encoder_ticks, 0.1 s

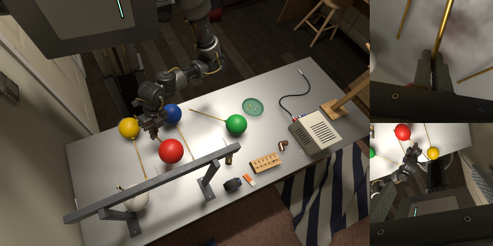R joints 164 -1 -119 83 -80 76 160, 383 -52 773, 0 0 -100, 0 -100 0, 110. L joints 8 23 -67 123 17 -88 -100, 327 72 126, 36 -16 -92, -39 87 -30, 5. Torso joints 935. Camera 677 86 915, -42 15 -90, 29 96 2
3911,2033,689,2993,1134,2916,3864,110,2136,2312,1287,3449,2239,1043,905,5,935

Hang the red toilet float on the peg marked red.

3911,2034,690,2994,1134,2916,3865,110,2108,2319,1311,3474,2299,1132,988,0,935
